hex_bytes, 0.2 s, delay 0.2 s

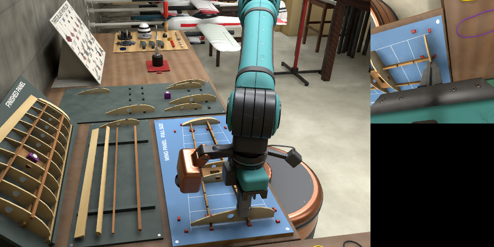R 119 503 539, 0 100 0, 15 0 -99, 2. Camera 538, 0 49 87, 100 0 0

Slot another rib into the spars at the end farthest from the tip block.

801803812800800800FEE
